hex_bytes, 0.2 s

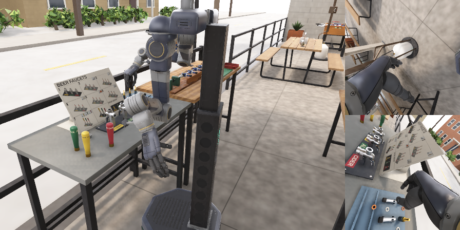R -278 551 1691, -3 100 -5, -75 -6 -66, 14, tips 15 26 124, 15 67 125, 7 43 74, -10 40 66, -21 39 60. L -11 544 778, 68 69 23, 21 -49 84, 96, tips 15 12 123, 21 -106 124, 4 -106 125, -13 -107 122, -28 -104 102. Base. Camera 682, 1 42 91, 100 -3 0

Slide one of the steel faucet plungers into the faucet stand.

7D07A89767EE815654D92800800800800800800800800800800800800800800800800800800800800800000800800800800800800800800800800800800800800800800800800
